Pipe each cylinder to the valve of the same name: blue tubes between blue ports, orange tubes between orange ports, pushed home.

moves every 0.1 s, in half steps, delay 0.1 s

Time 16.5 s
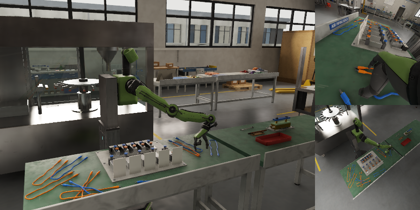C515 R585691669514595472403507475047t515504623i515589624m506543574r490540566e534632706

R499510502498496499500
R499512502498496499500
R499510502498496499500
R499510502498496499500
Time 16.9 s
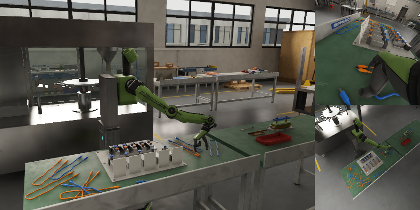C515 R585693669515595472404507472047t515504623i515589624m506543574r490540566e532635707

R498512504498496499500
R498512504498494499500
R499508502
R497504497498498499500
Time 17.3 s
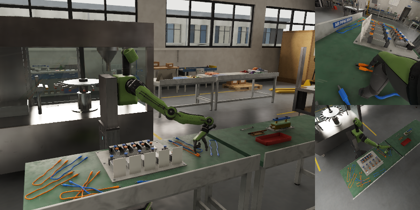C515 R585696670516594471405507469047t515504623i515589624m506543574r490540566e531637707

R495500491496500498500
R494500489495500498500
R494500489496502498500
R495500491496502498500
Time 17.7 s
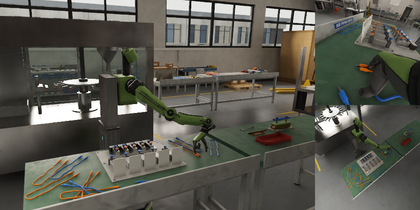C515 R584696668517593468405507468047t515504623i515589624m506543574r490540566e529638705

R494500493495502498500
R492500492495504498500
R491500490496504498500i501500500
R493500490496504498500
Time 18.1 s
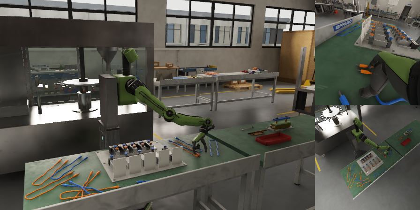C515 R582696666518592464405507471047t515504623i515589624m506543574r490540566e528639704

R492500492496504498500
R492500492496502498500
R492500494496502500500
R490500493496504500500
